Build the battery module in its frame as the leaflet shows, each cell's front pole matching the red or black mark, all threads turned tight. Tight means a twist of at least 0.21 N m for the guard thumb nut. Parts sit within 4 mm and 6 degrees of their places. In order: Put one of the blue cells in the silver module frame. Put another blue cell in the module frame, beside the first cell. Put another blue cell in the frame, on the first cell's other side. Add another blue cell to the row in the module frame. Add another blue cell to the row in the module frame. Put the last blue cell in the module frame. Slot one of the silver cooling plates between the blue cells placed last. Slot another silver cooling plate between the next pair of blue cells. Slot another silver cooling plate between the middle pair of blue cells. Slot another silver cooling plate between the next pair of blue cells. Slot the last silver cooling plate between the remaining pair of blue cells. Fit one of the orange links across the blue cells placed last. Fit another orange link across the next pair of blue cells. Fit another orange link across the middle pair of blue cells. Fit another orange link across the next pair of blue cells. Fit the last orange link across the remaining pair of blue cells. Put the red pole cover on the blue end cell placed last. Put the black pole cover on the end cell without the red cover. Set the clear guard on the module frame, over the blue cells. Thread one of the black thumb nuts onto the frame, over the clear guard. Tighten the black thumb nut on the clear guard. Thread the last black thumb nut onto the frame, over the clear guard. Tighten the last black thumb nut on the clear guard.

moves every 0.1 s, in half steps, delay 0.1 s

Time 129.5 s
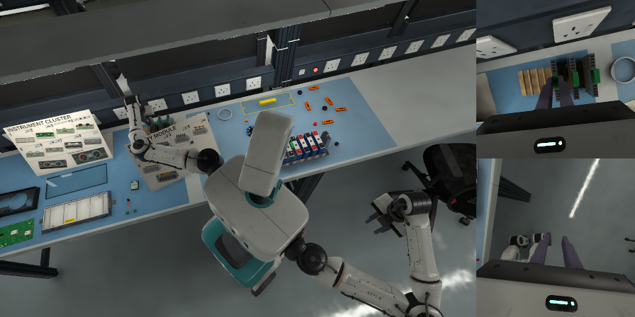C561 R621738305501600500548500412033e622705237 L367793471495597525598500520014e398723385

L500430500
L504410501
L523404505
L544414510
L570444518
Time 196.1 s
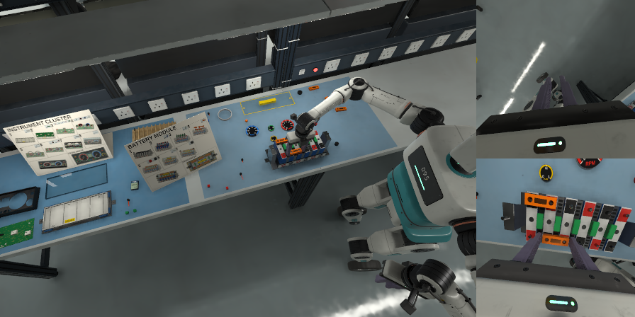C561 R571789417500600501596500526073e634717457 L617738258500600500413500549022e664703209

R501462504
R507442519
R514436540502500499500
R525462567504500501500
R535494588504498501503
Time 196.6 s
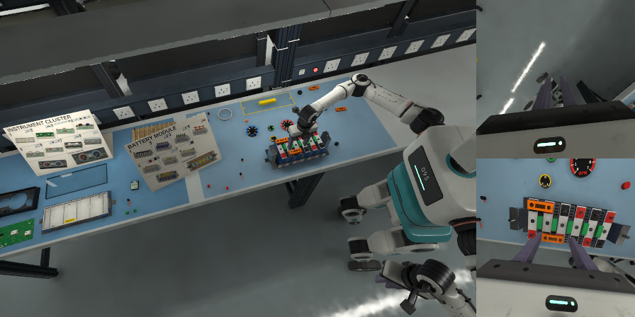C561 R573778421500600502596500526073e637713460 L617738258500600500413500549022e664703209

R536514598504498501500
R535518596504500501500
R537520595504500501500
R535520596506500500500
R535520596507498502500
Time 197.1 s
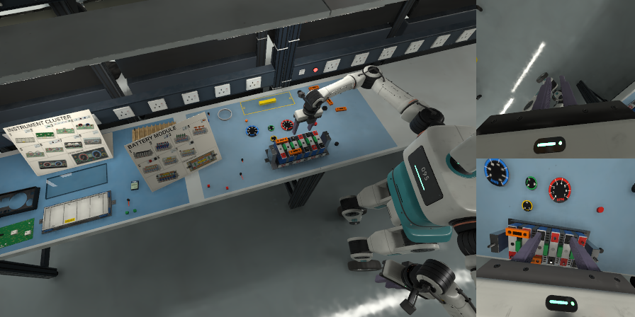C561 R582780446498600506596500527076e653713472 L617738258500600500413500549022e664703209

R537520595507498502503
R537518595
R535518596504500501500
R535520596507500502500
R535518596507500502500
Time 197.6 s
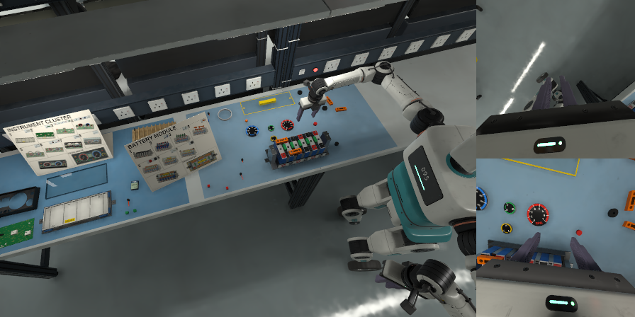C561 R592786472497599510596500528079e668713478 L617738258500600500413500549022e664703209

R535518596505498502500
R535518596505498502503
R537520595506500500500
R535520596507500502500
R535520596507498502500
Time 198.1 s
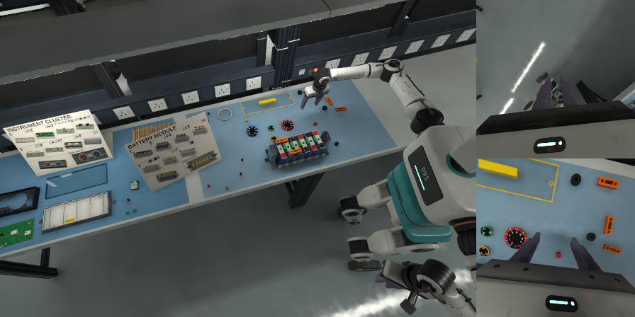C561 R602791499496599515596500529082e679713480 L617738258500600500413500549022e664703209

R537518595
R537518595505500502500
R535518596507500502503
R535518596507500502500
R535520594507498502500
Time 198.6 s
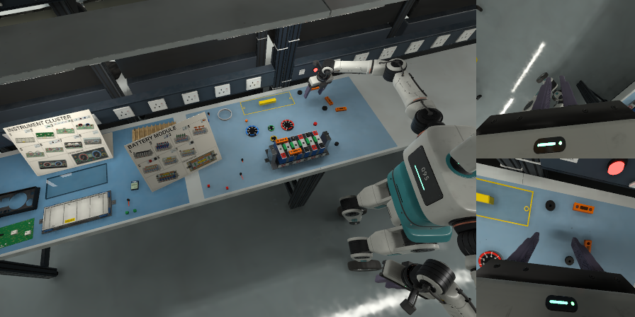C561 R612796525494598520595500530085e682713481 L617738258500600500413500549022e664703209

R535518594507498502500
R532516586505500502500
R525514567505500502500
R516510547
R509504525
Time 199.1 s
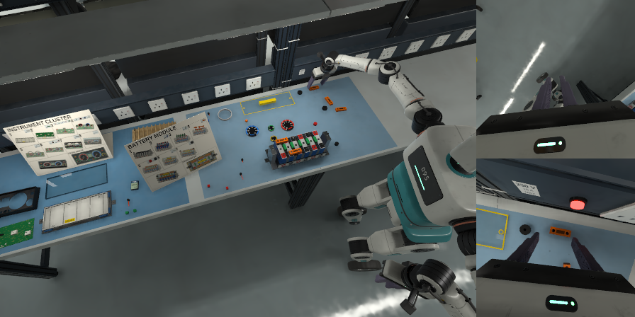C561 R621801548492597524595500531085e677716480 L617738258500600500413500549022e664703209

R503500508502500499500
hold
hold
hold
hold
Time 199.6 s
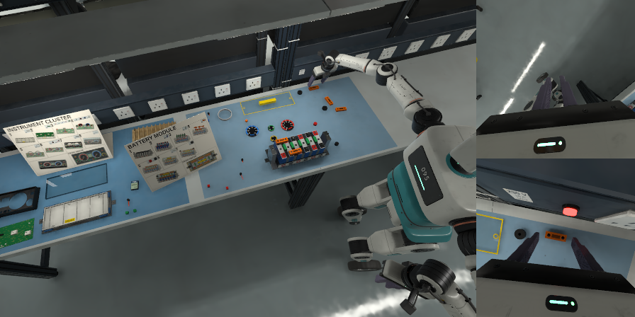C561 R622801551492596525595500531085e675717479 L617738258500600500413500549022e664703209

hold
R499506504507504502500
R499512509511508502500
R499524509512508504500
R499536509512506504500
R500542506508504504500
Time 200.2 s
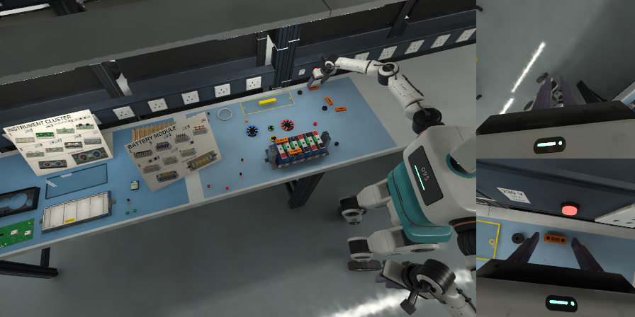C561 R622805553491594533596500526085e677717480 L617738258500600500413500549022e664703209

R498538501503502501500
R500522500
hold
hold
R500498500500500500469
hold
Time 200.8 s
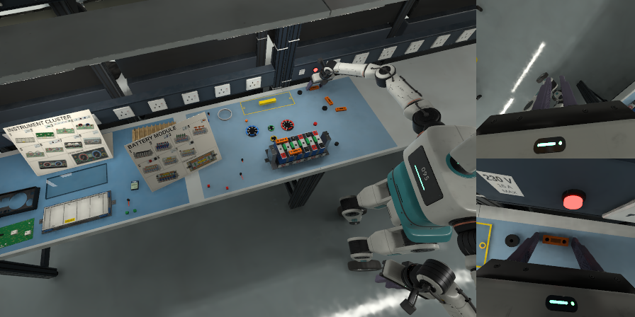C561 R622812553491593535597500525085e675720479 L617738258500600500413500549022e664703209

hold
hold
hold
hold
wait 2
R499482498
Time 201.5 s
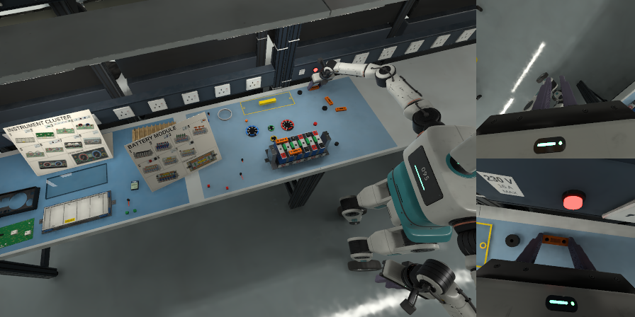C561 R622811553491593535597500525065e675720479 L617738258500600500413500549022e664703209

R497460492
R490440476
R481428458
R474434437
R468448420
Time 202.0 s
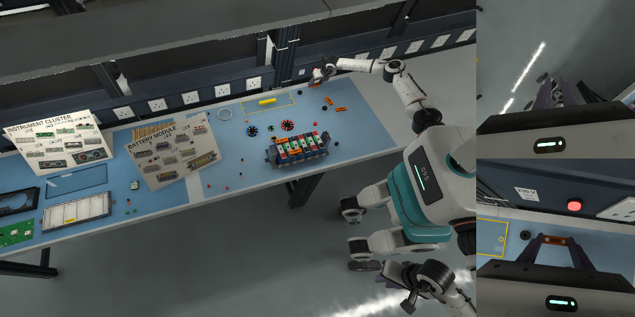C561 R619798547491593536597500525065e682714481 L617738258500600500413500549022e664703209

R465460411
R464464409
R463466407
R461470406
R461474406
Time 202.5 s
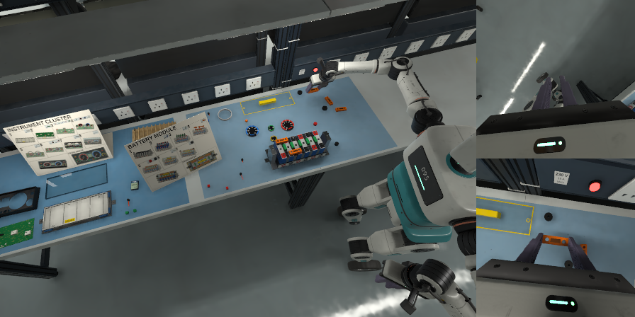C561 R609787522491593536597500525065e688711481 L617738258500600500413500549022e664703209

R463476405
R463478405
R460482404
R460484404
R460486404500498500500
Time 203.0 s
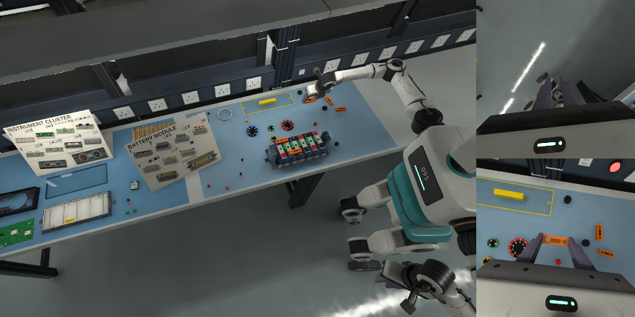C561 R599781496491593536597500525065e681713480 L617738258500600500413500549022e664703209

R460490404e444506490
R462494403
R462496403
R462500403
R460502404
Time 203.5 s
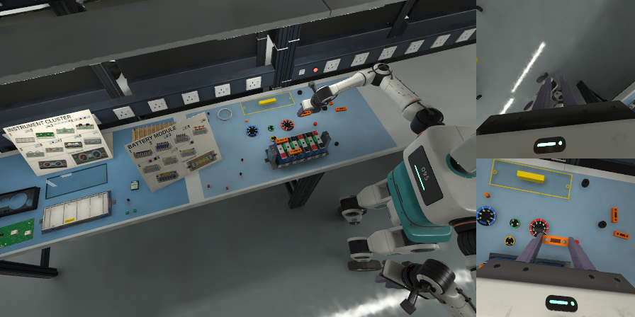C561 R588778470491593536597500526065e665715477 L617738258500600500413500549022e664703209

R460506404
R463508407
R465510412e435508459
R472508431498498501500
R481506452
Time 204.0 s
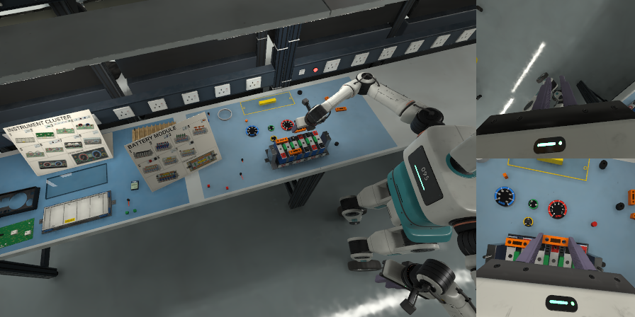C561 R578780445491593536597500526065e646719467 L617738258500600500413500549022e664703209

R491504475
R497502492500500500500
R500500500
hold
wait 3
R498510501
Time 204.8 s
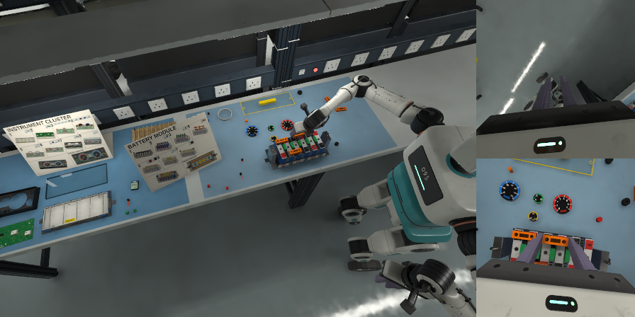C561 R576781440490593535596500526065e642720464 L617738258500600500413500549022e664703209

R498522501
R498524501
R500520500
R500520500
R500518500
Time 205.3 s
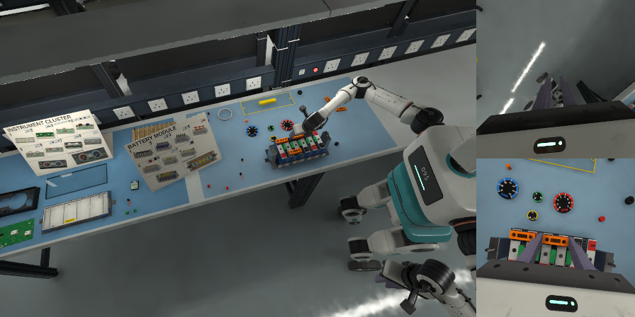C561 R576785441491593535596500526065e642722463 L617738258500600500413500549022e664703209

R500512500
hold
hold
R500502500500500500510
R500502500500500500508
hold
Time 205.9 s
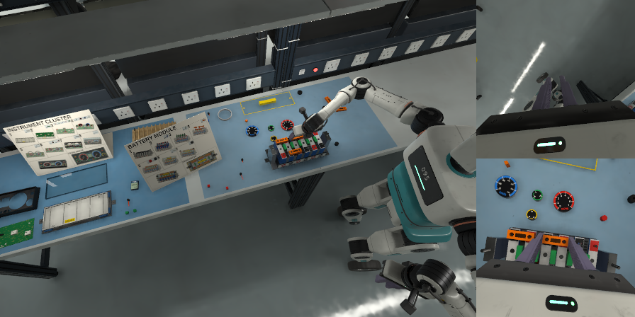C561 R576788441490593535596500526065e642722463 L617738258500600500413500549022e664703209

hold
hold
hold
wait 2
R501480502
R507462508499500498497
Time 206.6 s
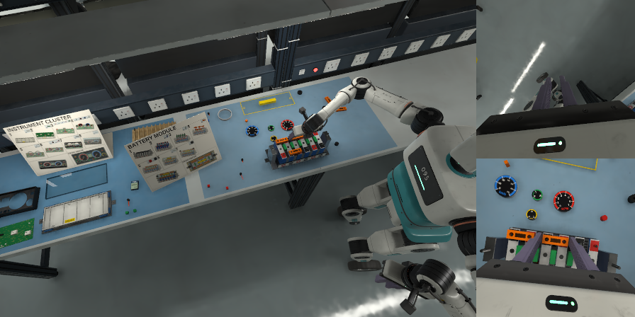C561 R576788441490593535596500526073e642723463 L617738258500600500413500549022e664703209

R528458531496500499500
R546468554493498498500
R560490568490496497500
R565514573490496495500
R567524576490496495495
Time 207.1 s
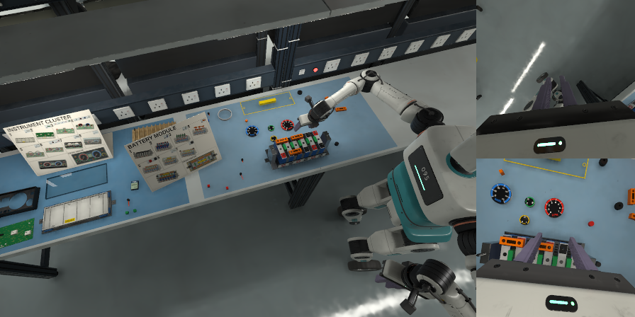C561 R585780451491595531596500528070e654718472 L617738258500600500413500549022e664703209

R567526578490496497492
R567526578490498497500
R567524576490498495497
R567524576490496497500
R567526576490496497497
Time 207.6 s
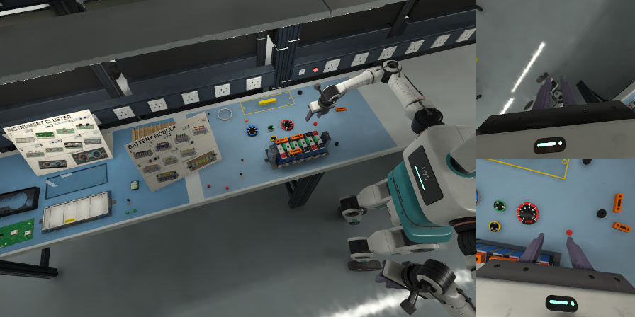C561 R603787472493597521595500531059e679714480 L617738258500600500413500549022e664703209

R567524578490496497500
R567524578490496497497
R569524576490496495500e550484498
R567524576490498495497e543490496
R565524577490498497500
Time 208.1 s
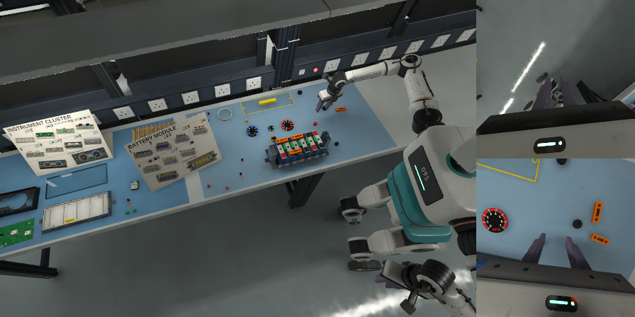C561 R622794493496599512594500535053e697707481 L617738258500600500413500549022e664703209

R567524576492496496497
R567524576492496496500
R563522571492496496500
R549516557492496496500
R535512539
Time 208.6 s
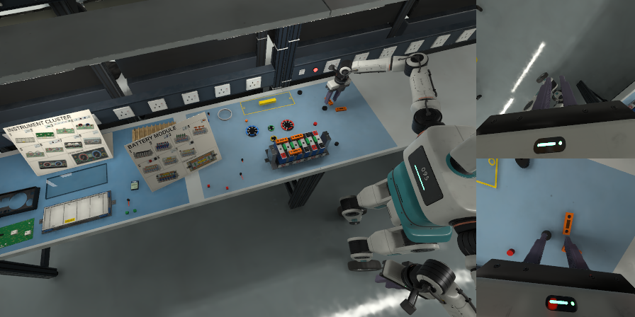C561 R639800514499600503593500538047e702705480 L617738258500600500413500549022e664703209

R517506519
hold
R500500500
hold
hold
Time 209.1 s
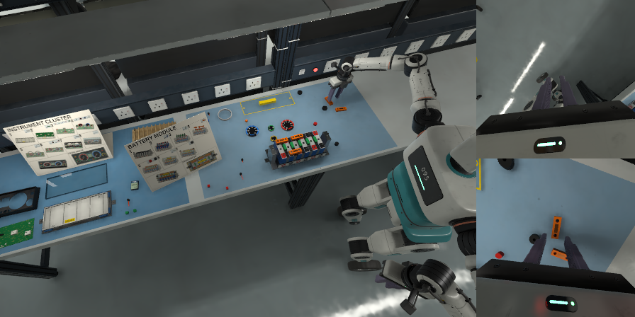C561 R644802519500600501592500539047e702705480 L617738258500600500413500549022e664703209

hold
hold
R498512501
R498526501
R498534501
R500536500
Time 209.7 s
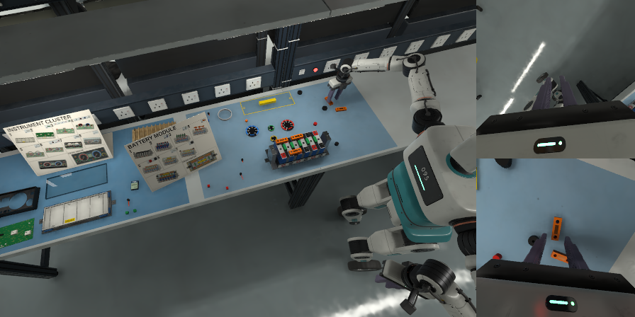C561 R644806519500600501592500539047e701706480 L617738258500600500413500549022e664703209

R500534500
R500528500
R500516500
hold
hold
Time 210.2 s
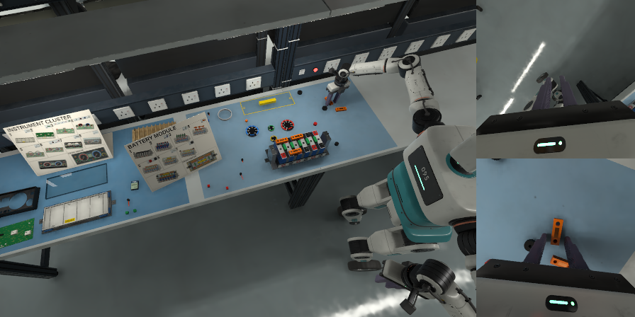C561 R644813519500600501592500539047e697708481 L617738258500600500413500549022e664703209

R500498500500500500463
hold
hold
hold
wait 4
R499484498
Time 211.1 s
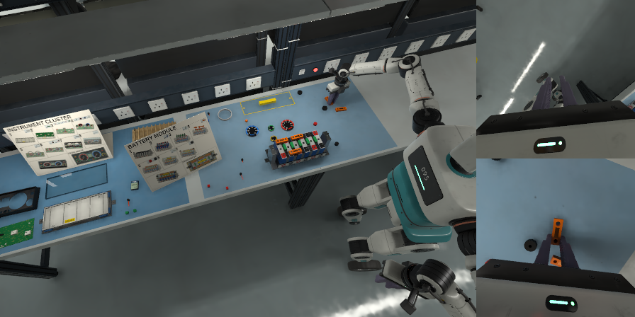C561 R644812519500600501592500539021e697708481 L617738258500600500413500549022e664703209

R495462493500498500500
R488440479500492500500
R482428462500484500500e532490495
R474434443499476498500e526496495
R467446429497470499500
